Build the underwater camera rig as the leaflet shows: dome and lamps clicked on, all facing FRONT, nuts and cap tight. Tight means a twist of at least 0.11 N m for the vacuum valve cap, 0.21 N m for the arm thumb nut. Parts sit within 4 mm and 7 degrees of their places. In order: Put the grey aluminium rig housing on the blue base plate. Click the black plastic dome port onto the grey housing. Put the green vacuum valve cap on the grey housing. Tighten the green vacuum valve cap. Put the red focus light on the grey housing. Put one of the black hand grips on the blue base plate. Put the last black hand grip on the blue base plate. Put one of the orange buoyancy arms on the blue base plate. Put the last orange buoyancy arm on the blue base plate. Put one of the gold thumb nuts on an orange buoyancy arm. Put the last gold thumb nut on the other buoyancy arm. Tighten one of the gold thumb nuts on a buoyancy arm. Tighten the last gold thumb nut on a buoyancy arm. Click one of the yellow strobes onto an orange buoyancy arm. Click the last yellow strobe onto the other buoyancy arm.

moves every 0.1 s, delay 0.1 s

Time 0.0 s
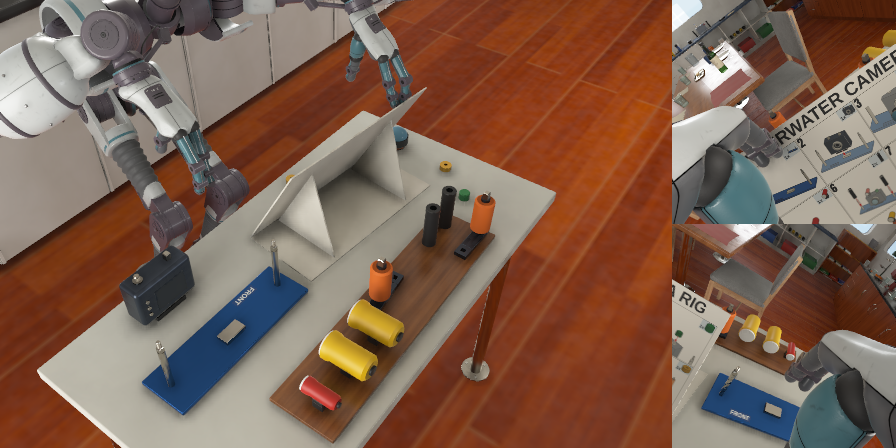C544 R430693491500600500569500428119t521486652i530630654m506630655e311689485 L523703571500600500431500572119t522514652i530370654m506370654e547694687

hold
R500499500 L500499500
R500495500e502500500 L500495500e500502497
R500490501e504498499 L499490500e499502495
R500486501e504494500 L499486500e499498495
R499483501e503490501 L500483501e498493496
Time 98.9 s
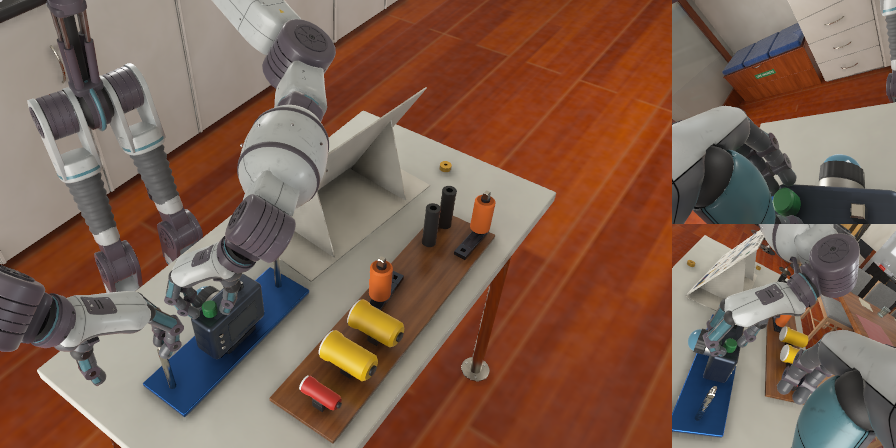C544 R426701390501600499584500554077t522509653i534607655m509606655e317659437 L446731438501600500600499498033t522470653i534416655m509416654e484668541

hold
hold
hold
L500500501500501500500t500497500i500504500m500503500
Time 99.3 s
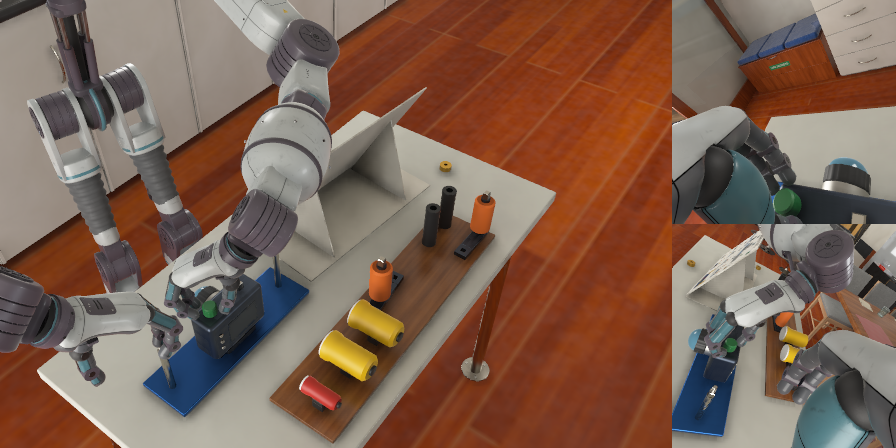C544 R426702390501600500584500554077t522509653i534607655m509606655e317660437 L445731438500600500600500504033t521469653i534415655m509415654e485669543

L500499500500502500500t500495500i500506500m500505500
L500499500500502500500t500495500i500506500
L500500500500502500500t500495500i500505500m500505500
L500500500500503500500t500499500i500501500m499500500
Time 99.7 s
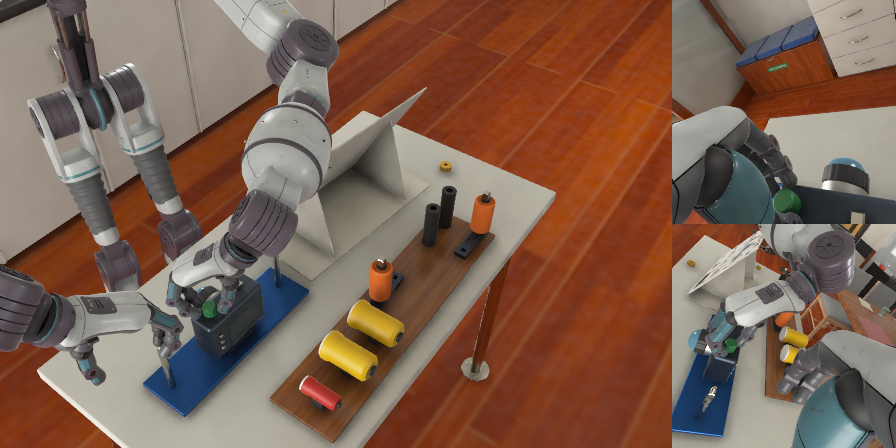C544 R426701390501600499584500554077t522509653i534607655m509606655e317660437 L445731438500600500600500502025t521465653i534420655m509419654e485669543

L500500500500504500500t501491498i499504499m500503499
L499500500500509500500t502481494i498509497m499507497
L499500500500517500500t502476492i498511496m500510496
L499500499500527500500
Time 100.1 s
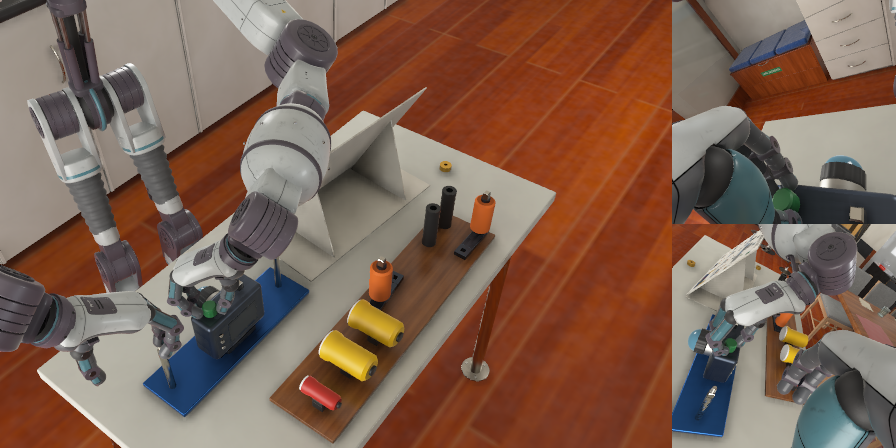C544 R426701390501600499584500554077t522509653i534607655m509606655e317660437 L446731438500600500600500495019t522462653i533423654m509423653e484669541

L498499499501534499500t502477493i499512496m500509497
L498499500501532499500e478482469
L498498500501524499500t498478492i498512496
L499498501501514499500t495480493i498511497m500505498
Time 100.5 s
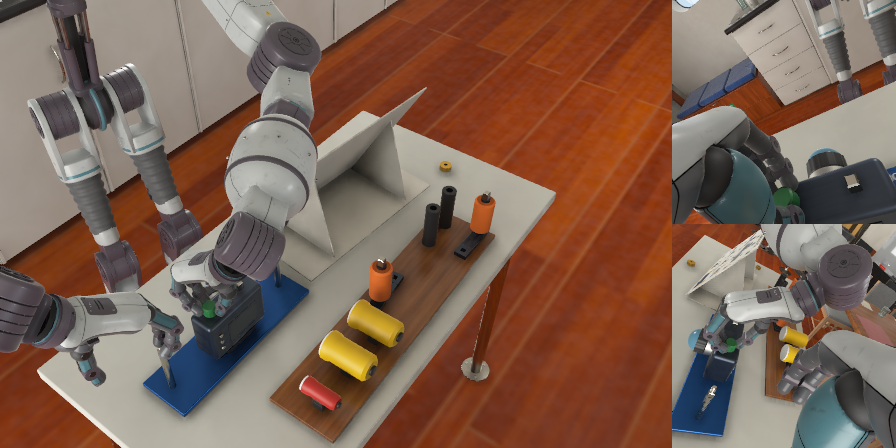C544 R426702390501600499584500554077t522509653i534607655m509606655e317660437 L446731438500600499592500460015t526460653i534424654m509425653e476664530

Lt492483494i498510497m500503498
Lt491485495i499509497m500502499
Lt490487496m501501499
L499499502500501500500t489489497i499508498m501500500
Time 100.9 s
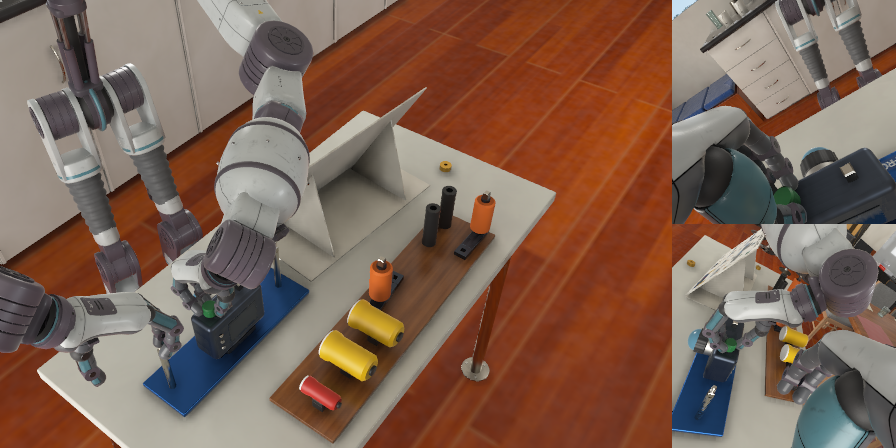C544 R426701390501600500584500554077t522509653i534607655m509606655e317660437 L446731437500600500584500446014t529460653i534424654m508427653e473662527

L499499502500500500500t494494498i499504499
L499499502500499500500t502499500i499500500m499500500
L499499501500499500500t504499499i500499500
L500499501500499500500t503499499i500499500m500499500
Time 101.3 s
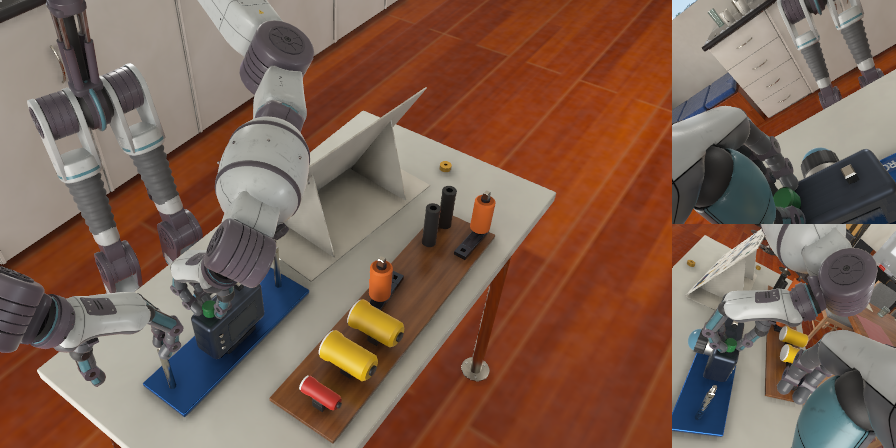C544 R426702390501600500584500554077t522509653i534607655m509606655e317660437 L445731438500600500585500447017t526462653i534424654m508426653e474662527

L500499501500493500500t502499499i500499500m500498500
L500499501500483500500t501500500i500498500
L500500501500471500500t500503500i500495500m500494500
L501500501500458500500t496505500i500494500m501492501e530517539
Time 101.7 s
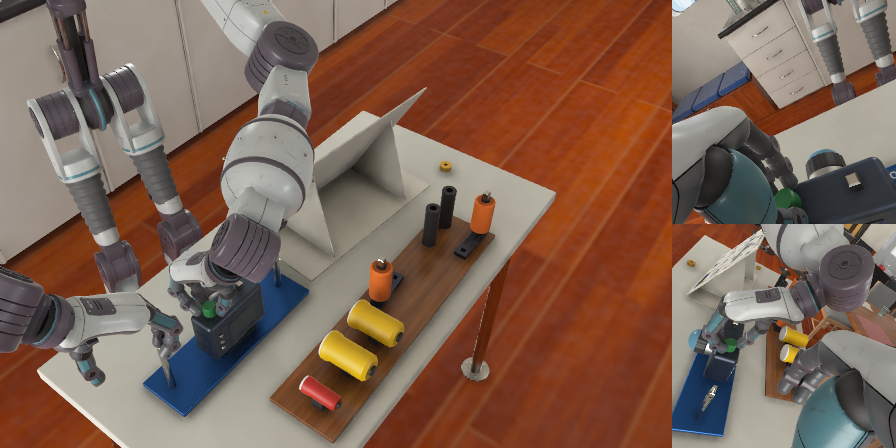C544 R426702390501600500584500554077t522509653i534607655m509606655e317660437 L445731438500600500592500461021t528464653i534422654m507424653e476663530

L501500501500450500500t494506500i500495500
L501499500499446501500t494504500i500497500m501495501
L500500501498448501500t496501500e530518553
L500500501498451501500
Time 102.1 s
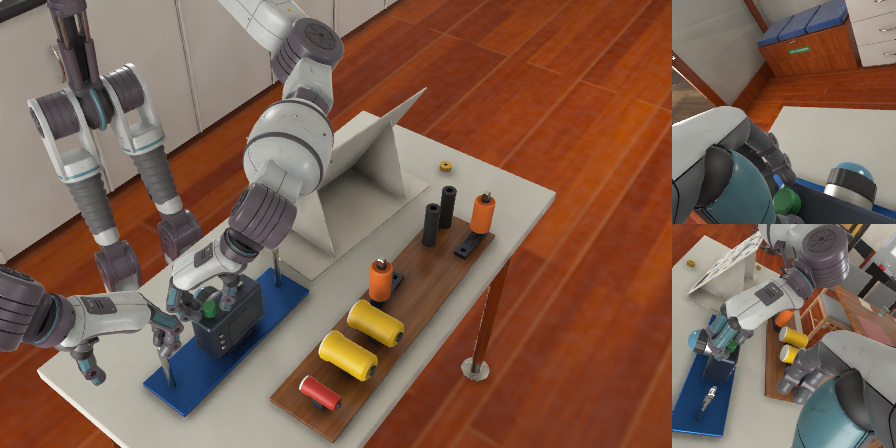C544 R426701390501600499584500554077t522509653i534607655m509606655e317660437 L446731438501600502596498528033t523469653i534416654m508416654e488670546

L500498500498454501500e516517541
L499500500498457501500
L499500500498458501500
L500499500498459500500
